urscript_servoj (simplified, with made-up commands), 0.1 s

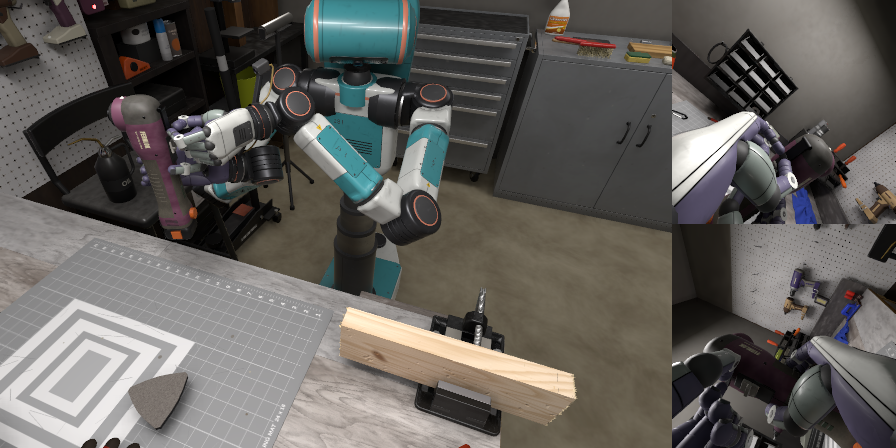R joints 53 26 -43 123 -50 -93 151, 592 -189 272, 94 4 34, 4 -100 1, 44, tips 14 18 122, 20 79 123, 3 74 123, -13 74 119, -28 93 103. L joints 78 9 -50 111 13 -67 134, 574 -166 334, 34 -94 -2, -94 -34 -1, 0, tips 18 -38 103, 19 -62 104, 7 -33 73, -8 -29 66, -17 -31 58. Torso joints 302. Camera 1033 295 634, -72 -26 -64, -35 94 1
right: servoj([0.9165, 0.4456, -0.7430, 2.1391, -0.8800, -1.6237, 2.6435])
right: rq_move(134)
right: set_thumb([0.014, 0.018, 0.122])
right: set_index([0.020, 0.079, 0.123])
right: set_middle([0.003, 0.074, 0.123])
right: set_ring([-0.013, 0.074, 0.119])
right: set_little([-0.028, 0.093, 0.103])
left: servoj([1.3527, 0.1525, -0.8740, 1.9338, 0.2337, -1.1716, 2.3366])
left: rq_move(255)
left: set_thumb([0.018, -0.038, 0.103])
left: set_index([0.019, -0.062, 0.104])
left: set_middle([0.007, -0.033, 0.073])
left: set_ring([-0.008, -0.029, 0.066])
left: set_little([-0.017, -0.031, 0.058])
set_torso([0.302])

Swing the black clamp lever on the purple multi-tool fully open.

right: servoj([0.9212, 0.4428, -0.7421, 2.1378, -0.8782, -1.6223, 2.6351])
right: rq_move(175)
right: set_thumb([0.018, 0.052, 0.110])
right: set_index([0.021, 0.064, 0.122])
right: set_middle([0.004, 0.058, 0.118])
right: set_ring([-0.012, 0.070, 0.118])
left: servoj([1.3524, 0.1519, -0.8740, 1.9359, 0.2312, -1.1745, 2.3380])
left: set_thumb([0.018, -0.045, 0.099])
left: set_index([0.020, -0.054, 0.100])
left: set_middle([0.007, -0.033, 0.071])
left: set_ring([-0.008, -0.029, 0.064])
left: set_little([-0.016, -0.031, 0.058])
